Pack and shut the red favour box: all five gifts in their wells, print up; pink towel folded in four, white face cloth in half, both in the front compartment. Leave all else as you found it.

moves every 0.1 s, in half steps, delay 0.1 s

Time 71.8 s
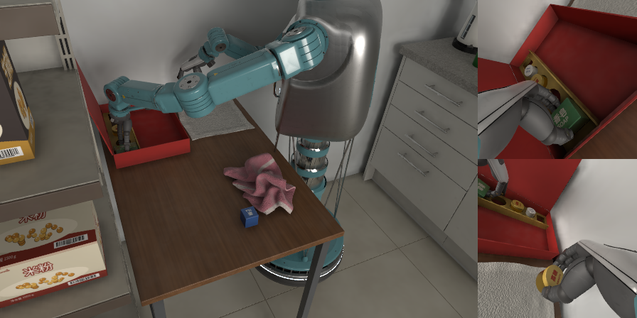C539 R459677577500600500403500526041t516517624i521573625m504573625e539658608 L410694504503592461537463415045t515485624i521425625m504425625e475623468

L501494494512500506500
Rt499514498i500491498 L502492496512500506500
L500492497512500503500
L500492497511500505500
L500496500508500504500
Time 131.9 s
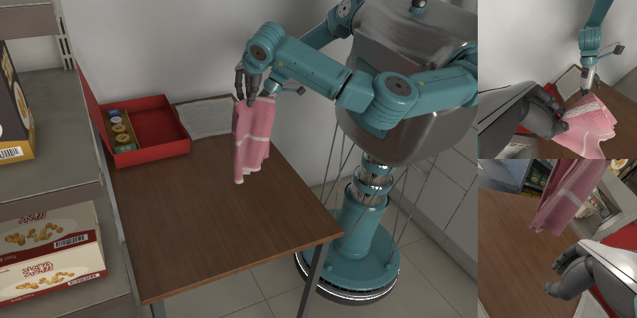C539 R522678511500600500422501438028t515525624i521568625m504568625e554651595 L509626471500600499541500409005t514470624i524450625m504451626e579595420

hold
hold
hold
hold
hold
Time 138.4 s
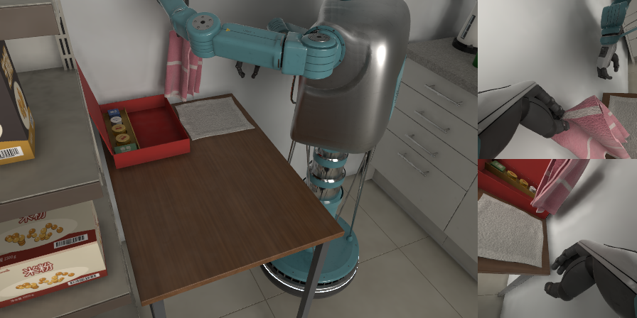C539 R516677607501600500402501520028t515525624i521568625m504568625e600650638 L450624584499600509477508403004t515470625i521450626m503452627e479596501

L441500479514466500500
L440500477514466500500e491508456
L440500477514466500500e493506460
L440500480514466500500e495508466
L440502480516466499500
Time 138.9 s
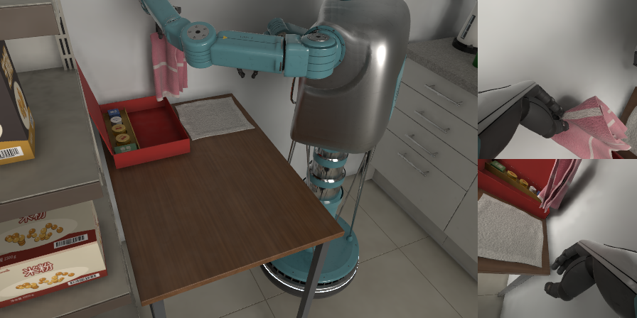C539 R516677607501600500402500520028t515525624i521568625m504568625e600650638 L434624578495598521508521403004t514469625i522450626m503451627e477598490

L441502479516466499500
L443500480516466502500
L450500482513470502500
L461500485508478500500
L476500492506488500500
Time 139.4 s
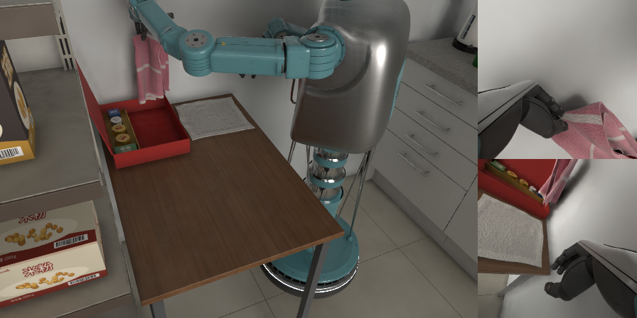C539 R516677607501600500402500520028t515525624i521568625m504568625e600650638 L419625574487595530535533412004t513469625i522450626m503450627e476601484

hold
hold
hold
hold
hold
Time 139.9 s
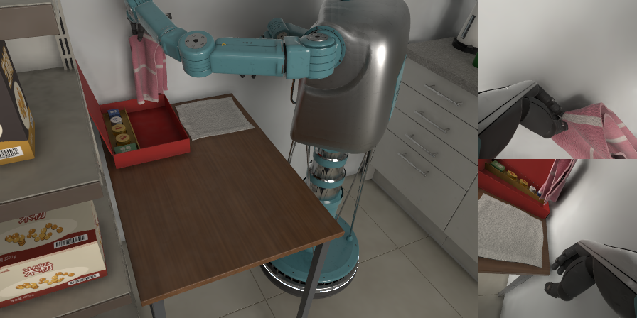C539 R516677607501600500402501520028t515525624i521568625m504568625e600650638 L417625573486594531538534414004t513469625i522450625m503450627e476601483

L503498500
L503498500500498500500
hold
hold
hold
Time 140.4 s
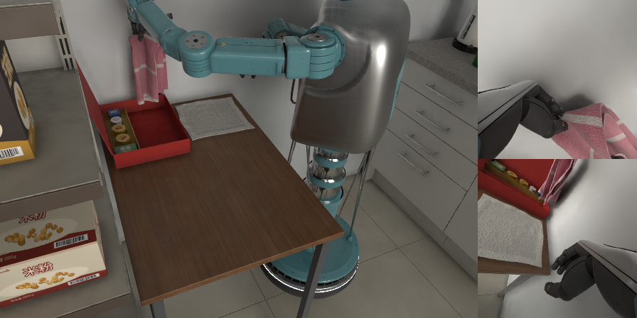C539 R516677607501600500402501520028t515525624i521568625m504568625e600650638 L417624573486594531539534414004t513469625i522450625m503450627e476601483

hold
hold
hold
hold
hold
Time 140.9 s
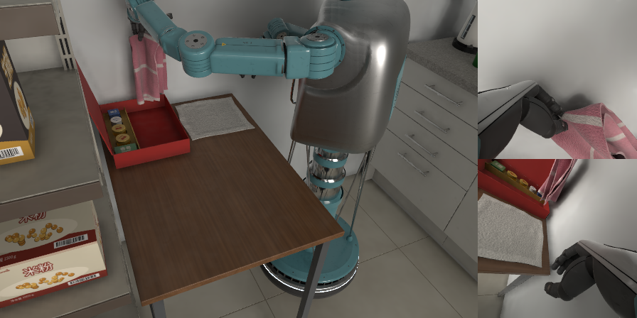C539 R516677607501600500402501520028t515525624i521568625m504568625e600650638 L417624573486594531539534414004t513469625i522450625m503450627e476601483

hold
hold
hold
hold
hold
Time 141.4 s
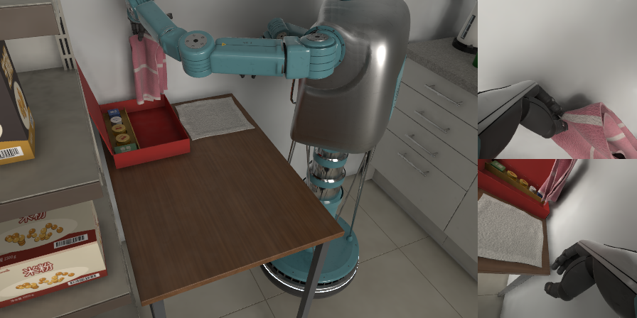C539 R516677607501600500402501520028t515525624i521568625m504568625e600650638 L417624573486594531539534414004t513469625i522450625m503450627e476601483

L500522500
L500548497
L500570494
L503576489500502500500
L509578478497502500500e504532472
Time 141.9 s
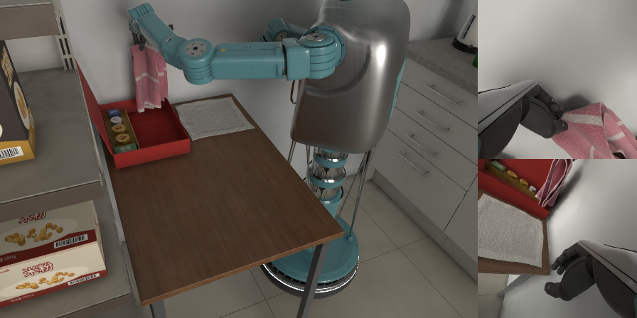C539 R516677607501600500402501520028t515525624i521568625m504568625e600650638 L417635573486594531538534414004t513469625i522450625m503450627e476606481

L514574465496500498500
L518572455494500497500
L518570450494500497500
L521566447493500496500
L523564445493500496500
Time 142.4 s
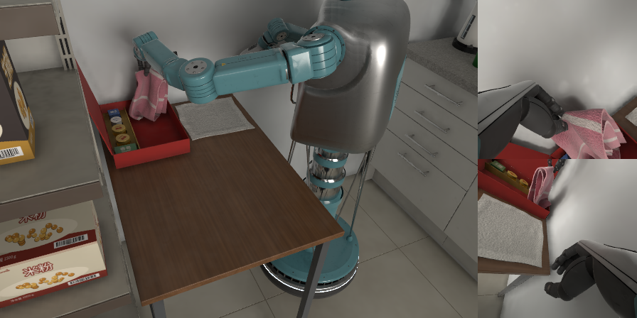C539 R516677607501600500402501520028t515525624i521568625m504568625e600650638 L421654562488596527539530413004t513469625i522450625m503450627e478615471

L523560443492500497500
L523560440492500497500
L523558437492500494500
L523558437492500494500e515506452
L524556438492500497500
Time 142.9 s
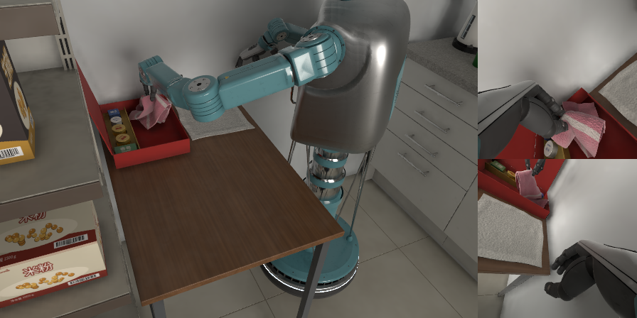C539 R516677607501600500402501520028t515525624i521568625m504568625e600650638 L428671546491598520540522411004t513470625i521451625m503450627e482620458

L523556440492500497500
L521556441492500497500
L521554444493500496500
L520552445493500496500
L518548447493500496500
